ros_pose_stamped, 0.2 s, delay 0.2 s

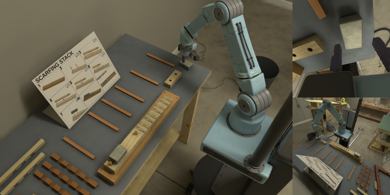R 502 -192 67, 0 0 -100, -17 -98 0, 57. Base. Camera 27 914 1167, 35 -53 -77, -83 -55 0
pose: {position: {x: 0.5016, y: -0.1916, z: 0.0674}, orientation: {x: 0.996, y: -0.088, z: 0.001, w: 0.000}}
gripper: {position: 0.0574}
base: {forward: 0.0000, left: 0.0000, turn_left: 0.000}

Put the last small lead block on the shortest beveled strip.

pose: {position: {x: 0.5021, y: -0.1916, z: 0.0557}, orientation: {x: 0.996, y: -0.089, z: 0.003, w: 0.002}}
